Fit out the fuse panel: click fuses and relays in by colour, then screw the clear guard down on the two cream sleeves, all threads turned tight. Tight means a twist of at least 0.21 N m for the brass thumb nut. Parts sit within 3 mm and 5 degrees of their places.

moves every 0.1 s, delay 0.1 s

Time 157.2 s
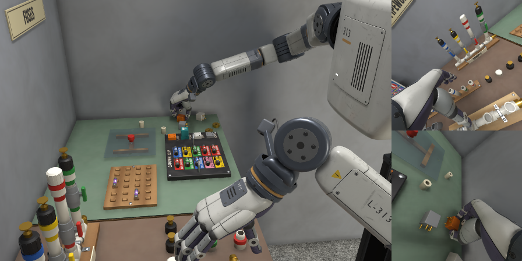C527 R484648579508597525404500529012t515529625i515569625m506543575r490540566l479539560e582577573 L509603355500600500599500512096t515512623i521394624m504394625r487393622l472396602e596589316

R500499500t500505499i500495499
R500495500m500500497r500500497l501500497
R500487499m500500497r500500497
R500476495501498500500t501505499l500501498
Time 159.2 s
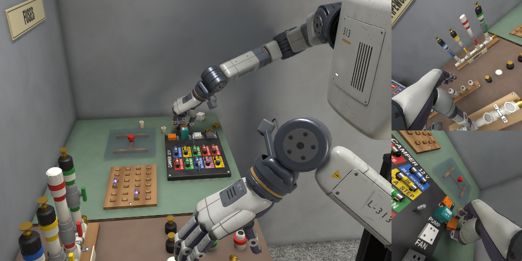C527 R488643547498597523401501489012t514529625i515569625m506543569r490541561l479540555e583572575 L509603355500600500599500512096t515512623i521394624m504394625r487393622l472396602e596589316

R500497499469501497500
R499498500471501497500e502496501
R499499499479501498500
R500500498488501499500
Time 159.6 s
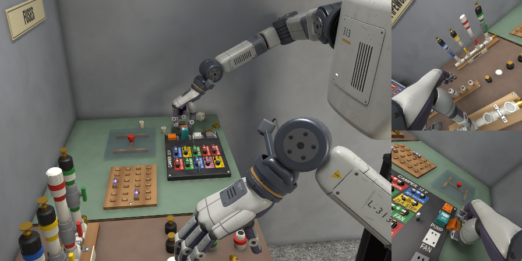C527 R488642546503598483401501489012t514529625i515569625m506543569r490541561l479540555e582561579 L509603355500600500599500512096t515512623i521394624m504394625r487393622l472396602e596589315

R501496498e502505499
R501492498t502505499e504502500
R499483498502506500500e504491503
R497474497504514500500e504483505
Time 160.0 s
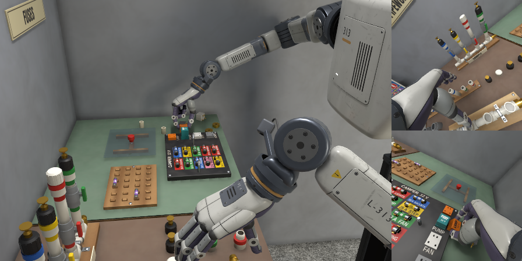C527 R488641545504596473401501489012t514529625i515569625m506543569r490541561l479540555e584564578 L509603355500600500599500512096t515512623i521394624m504394625r487393622l472396602e596589316

R495468493506522499500e504490503
R494469491507528499500
R492474491509534498500
R490483492510537498500
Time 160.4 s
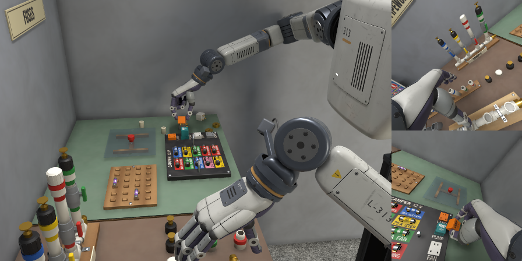C527 R486630543499598479401502514012t515529625i515568625m506543569r490541561l479540555e586562579 L509603355500600500599500512096t515512623i521394624m504394625r487393622l472396602e596589316

R489492492510538497500
R489498490509538495500
R489500489508539493500e452549463
R488502489507538492500e447539460
